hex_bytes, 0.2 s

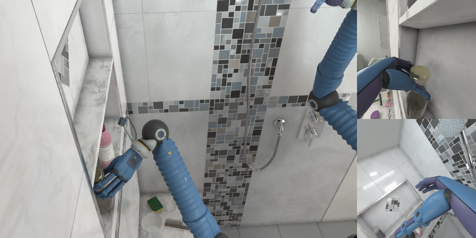R 325 360 907, -86 7 -51, -52 -18 84, 116, tips 15 -27 139, 23 111 142, 6 111 142, -11 112 137. L -256 820 626, -80 58 -12, 0 21 98, 53, tips 15 -10 145, 23 -76 142, 6 -79 143, -11 -77 137. Camera 2263, 0 67 74, 100 1 0

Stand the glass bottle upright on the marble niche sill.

8017FD8058008008000008008008008008008008008008008008008007C5816877800800800AC37FE80E801800800800800800800800800800
